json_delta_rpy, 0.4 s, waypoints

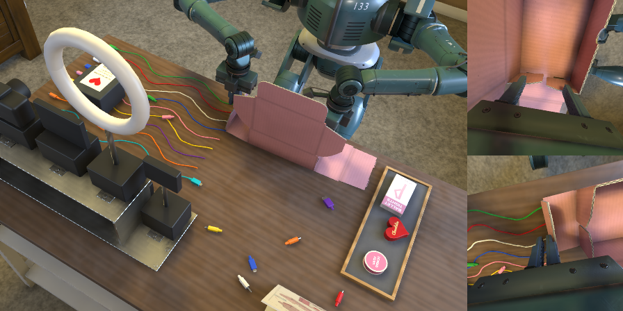R 451 -174 72, 0 -1 -100, 1 100 -1, 6. L 454 114 81, 2 -5 -100, -100 8 -3, 73. Base. Camera 1312 189 1007, -57 -23 -79, -44 89 6

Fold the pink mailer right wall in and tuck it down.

{"right": {"position": {"x": 2.2, "y": 41.1, "z": 39.3}, "grip": 0.59}, "left": {"position": {"x": 0.1, "y": 0.6, "z": -16.0}, "rotation": {"roll": 0.0, "pitch": 1.1, "yaw": 0.0}, "grip": 0.67}, "base": {"forward": -0.1, "left": 0.0, "turn_left": 0.0}}
